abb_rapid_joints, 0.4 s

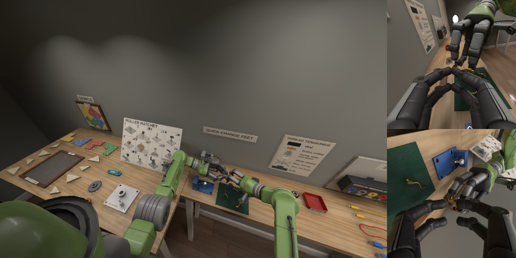R joints 0 -27 61 77 73 -89 -41, 547 -24 103, 48 70 -52, 9 56 83, 16, tips 18 -16 131, 18 16 131, -18 16 131, -18 -16 131. L joints 7 1 66 17 110 -109 16, 572 10 93, 9 -96 -25, -98 -4 -20, 0, tips 18 7 147, 18 -6 146, -18 -7 147, -18 6 147. Torso joints 745. Base. Camera 116 29 708, 77 26 -59, 32 -95 0
T_ROB_R: MoveAbsJ [0.5,-27.1,60.6,77.2,73.4,-89.4,-41.3], vmax, fine, tool0;
T_ROB_R: g_MoveTo 15.5;
T_ROB_R: Set_thumb [18.5,-15.7,130.6];
T_ROB_R: Set_index [18.4,15.9,130.5];
T_ROB_R: Set_middle [-18.4,16.3,131.0];
T_ROB_R: Set_ring [-18.4,-16.3,131.0];
T_ROB_L: MoveAbsJ [6.6,1.1,65.6,16.6,110.3,-108.9,15.9], vmax, fine, tool0;
T_ROB_L: g_MoveTo 0.0;
T_ROB_L: Set_thumb [18.3,6.9,147.0];
T_ROB_L: Set_index [18.4,-6.2,146.3];
T_ROB_L: Set_middle [-18.4,-6.6,146.8];
T_ROB_L: Set_ring [-18.4,5.7,147.0];
Set_torso [744.7];
Set_base [0.0,0.0,0.0];

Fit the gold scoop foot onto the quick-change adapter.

T_ROB_R: MoveAbsJ [-1.0,-26.2,59.8,76.5,71.3,-87.1,-41.2], vmax, fine, tool0;
T_ROB_R: Set_thumb [18.5,-15.3,130.7];
T_ROB_R: Set_middle [-18.4,16.2,131.0];
T_ROB_R: Set_ring [-18.4,-16.4,130.2];
T_ROB_L: MoveAbsJ [6.6,1.1,65.7,16.6,110.3,-108.9,15.9], vmax, fine, tool0;
T_ROB_L: g_MoveTo 0.5;
T_ROB_L: Set_thumb [18.3,3.0,145.9];
T_ROB_L: Set_index [18.4,0.0,144.1];
T_ROB_L: Set_middle [-18.4,0.3,143.9];
T_ROB_L: Set_ring [-18.4,-0.4,144.6];
